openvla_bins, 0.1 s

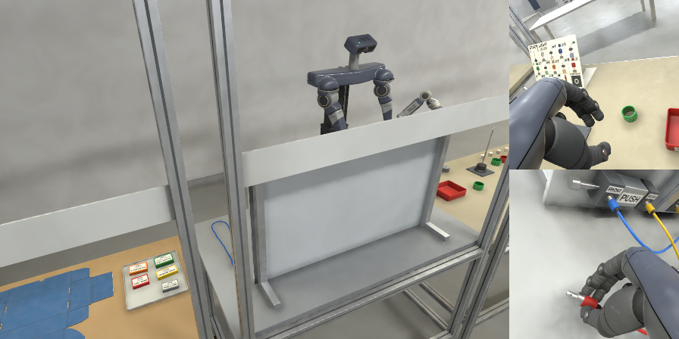R 787 135 1852, 14 90 41, -42 43 -80, 9, tips 15 34 124, 24 58 126, 6 59 125, -10 40 63, -21 39 57. L 1193 -261 2079, 9 98 16, -84 -1 54, 27, tips 15 -26 124, 23 -68 125, 6 -68 126, -10 -41 66, -22 -39 60. Base. Camera 1917, -5 -88 -48

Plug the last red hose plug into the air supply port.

127 125 127 128 128 128 0 128 128 128 128 128 128 128 128 128 128 128 127 128 128 128 128 128 128 128 128 128 72 128 128 128 128 128 128 128 128 128 128 128 128 128 128 128 128 128 128
